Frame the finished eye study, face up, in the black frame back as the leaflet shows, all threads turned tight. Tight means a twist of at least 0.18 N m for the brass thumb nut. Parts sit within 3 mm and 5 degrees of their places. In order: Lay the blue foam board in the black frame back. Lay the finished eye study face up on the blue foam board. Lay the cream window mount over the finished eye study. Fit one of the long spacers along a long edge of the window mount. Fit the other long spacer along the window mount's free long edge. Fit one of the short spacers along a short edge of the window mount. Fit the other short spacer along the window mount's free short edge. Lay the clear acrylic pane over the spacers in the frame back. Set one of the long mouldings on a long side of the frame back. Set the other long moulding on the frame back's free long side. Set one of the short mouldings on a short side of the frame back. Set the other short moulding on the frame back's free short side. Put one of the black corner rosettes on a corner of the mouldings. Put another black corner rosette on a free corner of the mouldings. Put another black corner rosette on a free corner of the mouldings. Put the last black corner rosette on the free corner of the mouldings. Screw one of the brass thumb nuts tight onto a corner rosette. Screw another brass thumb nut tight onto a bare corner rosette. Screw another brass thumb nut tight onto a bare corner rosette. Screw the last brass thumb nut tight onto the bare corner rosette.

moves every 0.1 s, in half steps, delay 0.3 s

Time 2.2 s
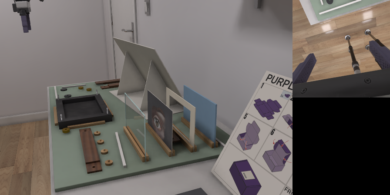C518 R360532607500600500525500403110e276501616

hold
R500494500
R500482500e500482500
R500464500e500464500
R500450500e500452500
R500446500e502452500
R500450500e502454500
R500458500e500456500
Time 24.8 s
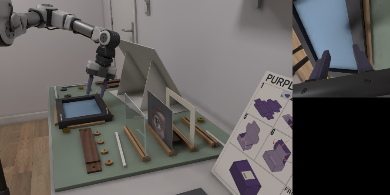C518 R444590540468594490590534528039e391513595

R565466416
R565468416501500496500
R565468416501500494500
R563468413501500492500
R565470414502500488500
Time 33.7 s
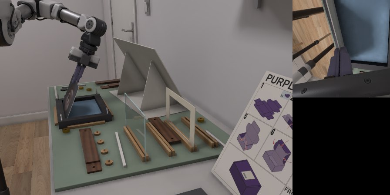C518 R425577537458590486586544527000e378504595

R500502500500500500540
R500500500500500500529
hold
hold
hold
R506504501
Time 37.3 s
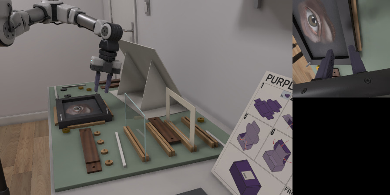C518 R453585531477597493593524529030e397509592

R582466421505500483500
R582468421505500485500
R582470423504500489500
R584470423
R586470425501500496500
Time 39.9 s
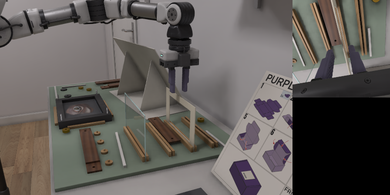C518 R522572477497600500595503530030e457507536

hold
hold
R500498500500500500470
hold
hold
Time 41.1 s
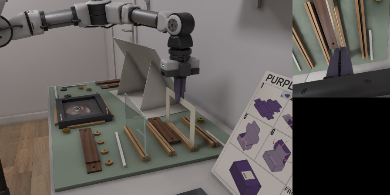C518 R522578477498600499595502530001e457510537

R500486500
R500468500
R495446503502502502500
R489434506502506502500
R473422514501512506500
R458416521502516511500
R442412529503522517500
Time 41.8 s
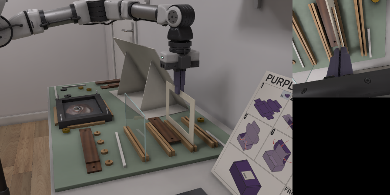C518 R522570477497600500596503529001e457507537

R432412531505528519500
R427414538503530521500
R421422545503528521500
R415442557502528523500
R410464562500530522500
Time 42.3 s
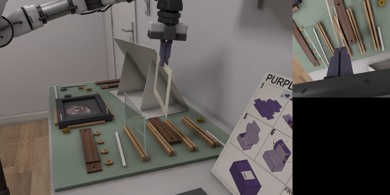C518 R509549483486599504598513511001e452496542

R408498563498530522500
R408526561498528522500e455496561
R409544558498526524500e456498555
R414548552498524524500
R434538540497518518500
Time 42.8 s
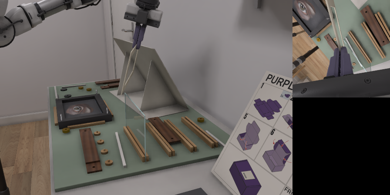C518 R487539498470595509594531486001e443491555

R457526527498512512500
R480512513
hold
hold
hold
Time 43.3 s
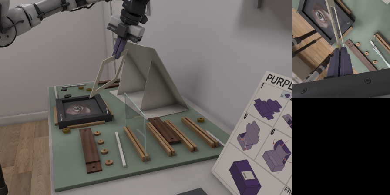C518 R470548508459590513585543471001e434494566

B498499504
B492496515
B484490531
B476484547
B471480559
B467477568
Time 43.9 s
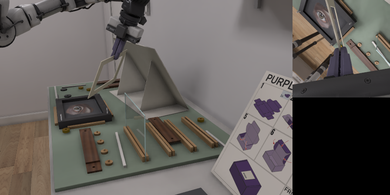C518 R469548510458590513585544472001e432494568

B465476571
B466476570
B469478564
B473482554
B480487541
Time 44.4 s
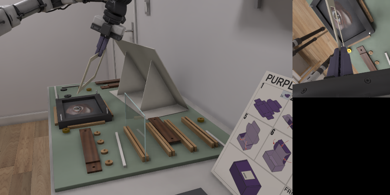C518 R450548527456590504589544490001e403494576

B488492525
hold
hold
hold
hold
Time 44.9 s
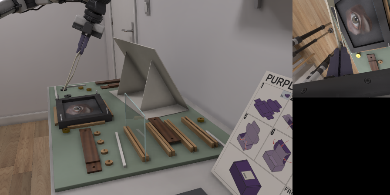C518 R432548537457590496590543506001e377494578

hold
hold
hold
R500514500e501488496
R500530498e503482492
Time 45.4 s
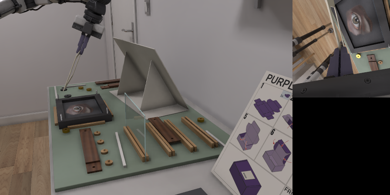C518 R433548538457590496590544506001e377494578

R501554496e507500497
R503568494500502500500e512524502
R503562496
R502544498500502500500
R500522500
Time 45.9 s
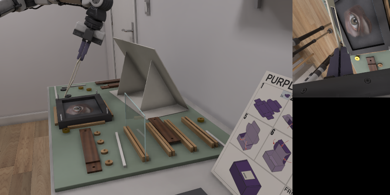C518 R433556537456590496590544506001e377492577

hold
hold
hold
R500512500
R500526500
R498542500
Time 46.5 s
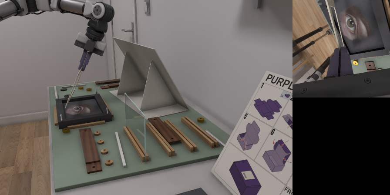C518 R433564537456590497590544505001e379497578

R498548500
R500544500
R500534500500498502500
R494520501500492500500
R486508502500486500500
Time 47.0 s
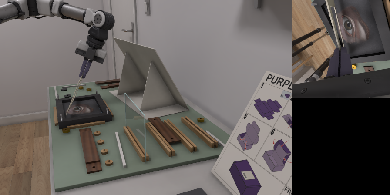C518 R433573537456590497590544505001e380501579

R475500504500478500500
R471498505500472500500
R473498504500472500500
R479500503500480500500
R486502502500488500500
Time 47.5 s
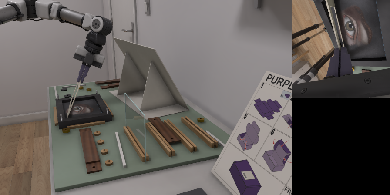C518 R429576537456590492588544516001e377504580

R490504498
hold
R498502500
R500502500
R500502500500500502500
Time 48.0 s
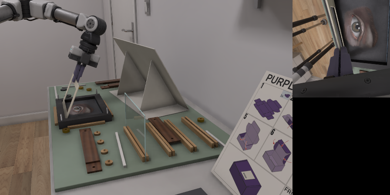C518 R425576537458590486586544527001e370503583

hold
hold
R498500500500500500540
R498500500500500500540
R500500500500500500540
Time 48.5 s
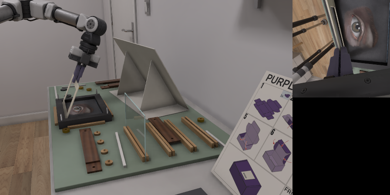C518 R425577537458590486586544527001e371503583

R500500500500500502540
R500500500500500502540
R500500500500500500529
hold
R500500500
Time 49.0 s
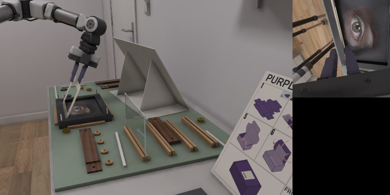C518 R425577537458590486585545527024e371503583

R502502500
R510510504
R519518507502500498500
R529528509503500496500
R535536510503500494500
R534542512501500494500
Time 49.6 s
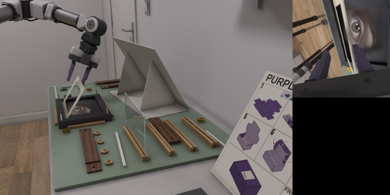C518 R426577538458590486586544527046e371504583

R531542511501500492500
R525542508
R521542506503500494500
R517540505503500494500
R513538504503500494500
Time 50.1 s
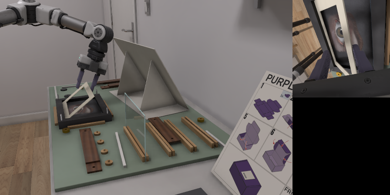C518 R434586540462592487587540527046e376509582

R510532504501500496500
R508526503501500496500
R510516504
R511506504
R513500504
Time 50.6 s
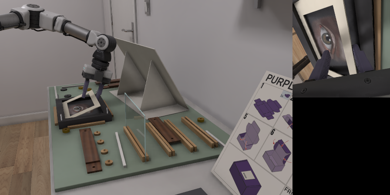C518 R438596541466593489589536528046e379514581

R511498504
R508500501
R504500501
hold
hold
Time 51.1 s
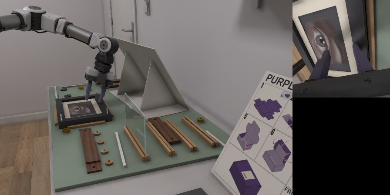C518 R441598542467594489589535528046e381516580

R500484500
R497468504500500500482
R485460516500500498500
R468468531501500494500
R448484554503500492500
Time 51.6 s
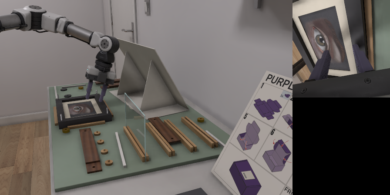C518 R441596543467594489589535528046e381515580

R433500570504502490500
R423508580504502489500
R421510584504500489500
R419512584504500489500
R421512584504500489500
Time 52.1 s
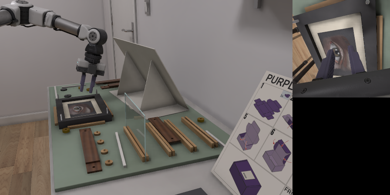C518 R430592554473596491592528528028e367510585

R421512584504500489500
R421512584504500489500
R419512584504502489500
R420512586504502489500
R421512584504500489500
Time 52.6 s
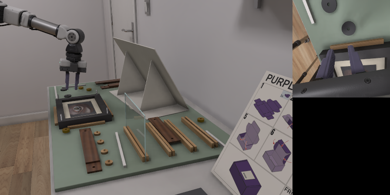C518 R409595576484598495594517529028e337507587

R421512584504500489500
R423510582504500489500
R428510575504500489500
R446508556504500490500
R465506537
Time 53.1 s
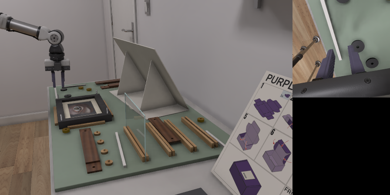C518 R389598597494600498596506529028e312508582

R485502518
hold
R500500500
hold
R502502500
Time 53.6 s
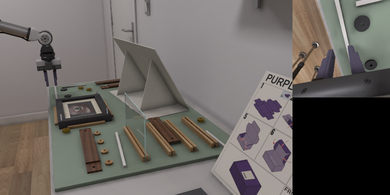C518 R379599608500600500596500529028e301510577

R510512502500500498500
R518524503500498498500
R518534503
R513536504500498500500
R506532501
R502526500
R500516500
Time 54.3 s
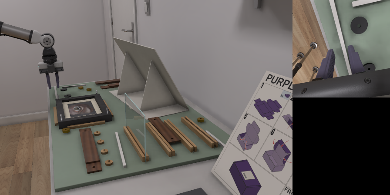C518 R381603608500600500596500530028e303512578

hold
hold
R500498500500500500472
hold
hold
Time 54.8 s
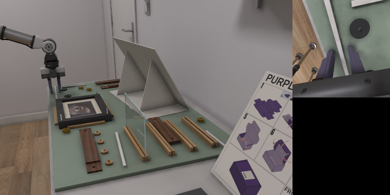C518 R382609609500600500595500530028e304516579

hold
hold
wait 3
R500486500
R500470498
R503454492
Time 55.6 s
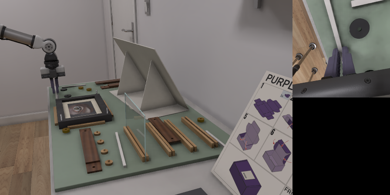C518 R382609609500600500595500530007e304515579

R509448483500502500500
R521450461500504500500
R530458440500504500500
R542466420500506500500
R548474407500508500500
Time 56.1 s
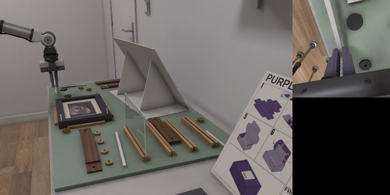C518 R384599606501600500596499529007e304511578

R552480399500508500500
R552484399498508500500
R552490399498508500500
R552494399498510500500
R552498399500510500500e563506523
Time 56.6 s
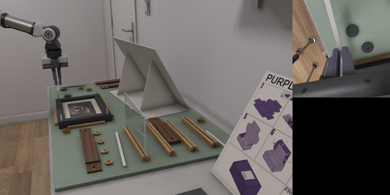C518 R395592584500600501597499524007e309504580

R550498397500508500500
R550500397500508500500
R550500399500508500500
R549500403498508500500
R546500410498508500500
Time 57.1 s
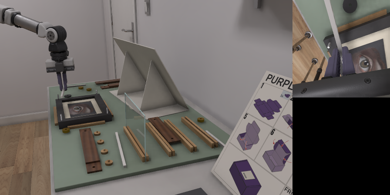C518 R408590558500600501599499516007e324504585

R534500431
R522500455500504500500
R510500479
hold
hold
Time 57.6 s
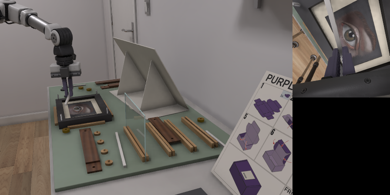C518 R419590537500600500599500510007e348505587

hold
R500510500
R500522500
R502538500
R502546502
R500546502
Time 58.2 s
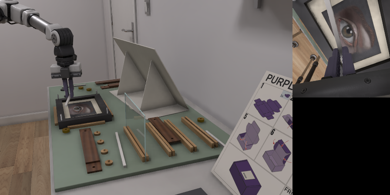C518 R419591535500600500600500509007e351506587

R500536500
R500526500
R500520500
R500512500
hold
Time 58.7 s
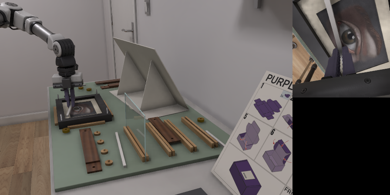C518 R420601535500600500600500509007e353512587

hold
R500500500500500500510
R500500500500500500509
hold
hold
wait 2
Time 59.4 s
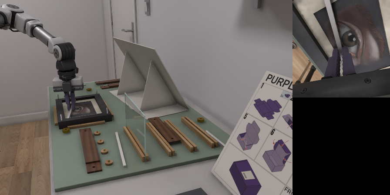C518 R420604535500600500600500509007e353513588

R500498500
R500488500
R502478500500498500500
R513482504500488500500
R525492508500476500500
R531500509498472502500
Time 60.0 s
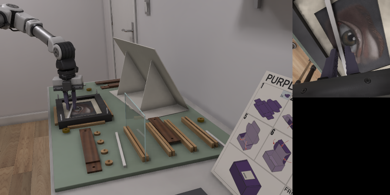C518 R420602535500600500600500509016e353513588

R531504509500472500500e518516499
R521512508500482500500e512518500
R508520503e508518499
R489516496
R473506491
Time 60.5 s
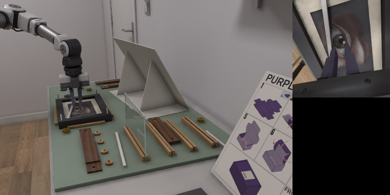C518 R426601537500600500596500529016e356513587

R466500488
R465500490
R473500491
R483500495
R492500499
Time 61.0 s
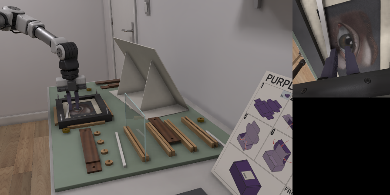C518 R421604536500600500595500530016e354515588

hold
hold
R506494501
R512486502
R512470500502498500500
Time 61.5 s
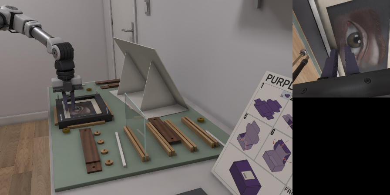C518 R418604535500600500595500530015e352515588

R509458493502494500500
R511460482502484500500
R515472470504476501512
R521486461506470501500
R524496455506464501500
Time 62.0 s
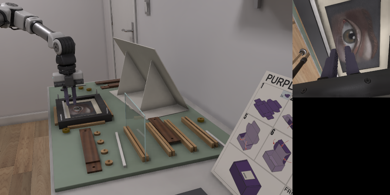C518 R420597534500600501594500533016e353512588

R526500452506460499500
R527500450506460499500
R527500450506462499500
R526500452506462499500
R526500452509460497500
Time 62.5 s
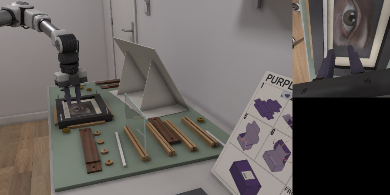C518 R426594524499600505580498559028e367511585

R525500451509460497500
R526500452509460495500
R526500452507462495500
R526500452507462495500
R525500451507460495500
